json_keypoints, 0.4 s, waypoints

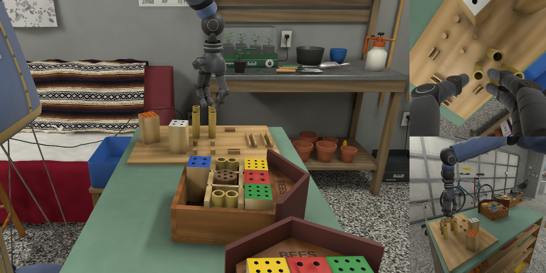R 760 176 979, 0 0 -100, -62 78 0, 32, tips 0 -28 177, 15 27 178, -15 27 178. Base. Camera 719 -958 1319, 1 92 -38, 100 -1 0
{"arm": {"points": [759.8, 176.8, 1099.5, 775.9, 156.1, 979.5, 743.6, 196.9, 979.4], "thumb": [0.0, -27.9, 176.9], "index": [15.2, 26.7, 178.4], "middle": [-15.2, 26.7, 177.7]}, "base": [0.0, 0.0, 0.000]}

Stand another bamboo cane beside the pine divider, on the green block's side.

{"arm": {"points": [760.8, 177.5, 1069.0, 777.0, 156.5, 949.0, 744.4, 197.7, 948.9], "thumb": [0.0, -27.9, 177.0], "index": [15.2, 26.6, 178.5], "middle": [-15.2, 26.5, 177.7]}, "base": [0.0, 0.0, -0.001]}
